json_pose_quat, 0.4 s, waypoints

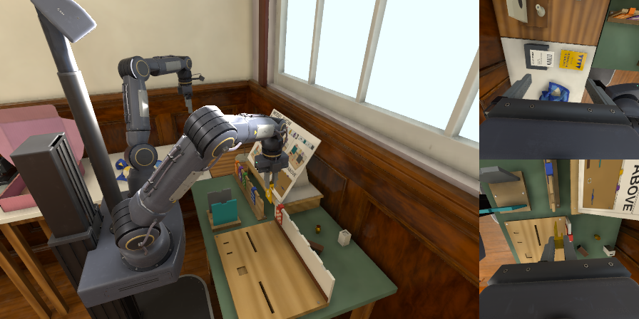R 510 -80 192, 0 0 -100, 100 0 0, 16. L 312 559 322, 0 0 -100, 0 -100 0, 110. Base. Camera 190 -758 719, 25 83 -49, 95 -31 -3
{"right": {"position": [0.510, -0.080, 0.192], "rotation": [0.000, -0.708, -0.706, -0.002], "gripper": 0.016}, "left": {"position": [0.312, 0.559, 0.322], "rotation": [0.001, 1.000, 0.000, -0.001], "gripper": 0.110}, "base": [0.000, 0.000, 0.000]}

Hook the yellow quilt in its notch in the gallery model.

{"right": {"position": [0.532, -0.237, 0.195], "rotation": [0.001, -0.708, -0.706, -0.001], "gripper": 0.012}, "left": {"position": [0.312, 0.559, 0.323], "rotation": [0.000, 1.000, 0.000, -0.001]}}
